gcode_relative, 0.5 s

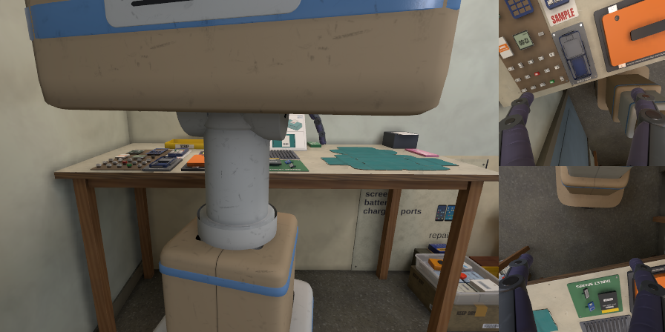R 343 -53 931, 0 0 -100, 0 100 0, 126, tips 0 -74 146, 0 74 147. L 399 402 1006, 0 0 -100, 0 -100 0, 126, tips 0 75 146, 0 -74 147. Base. Camera -351 -116 1029, 93 26 -25, 27 -96 1

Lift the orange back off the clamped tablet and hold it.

T1 G91 G1 X-0.3 Y0.1 Z0.1
T2 G91 G1 X0.1 Y0.3 Z-0.4
M100 (base) 34.2 -19.0 15.3
